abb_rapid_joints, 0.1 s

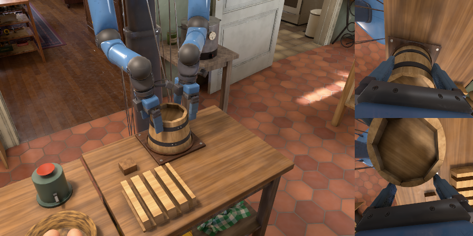R joints -6 2 96 8 -99 88, 442 -146 125, -2 13 -99, 99 16 0, 94. L joints -31 6 92 3 -95 -49, 418 -7 126, 1 -7 -100, 99 17 0, 94. Torso joints 834. Base. Camera 1266 -387 743, -76 31 -58, 39 92 -1
T_ROB_R: MoveAbsJ [-6.1,2.0,96.3,7.8,-98.6,87.9], vmax, fine, tool0;
T_ROB_R: g_MoveTo 94.0;
T_ROB_L: MoveAbsJ [-31.5,6.1,91.9,3.3,-95.2,-48.6], vmax, fine, tool0;
T_ROB_L: g_MoveTo 94.0;
Set_torso [833.9];
Set_base [0.0,0.0,0.0];

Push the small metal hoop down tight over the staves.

T_ROB_R: MoveAbsJ [-5.8,1.8,97.0,7.8,-99.1,87.7], vmax, fine, tool0;
T_ROB_L: MoveAbsJ [-30.7,5.3,93.2,4.5,-94.8,-49.7], vmax, fine, tool0;
Set_base [0.0,-0.2,0.0];
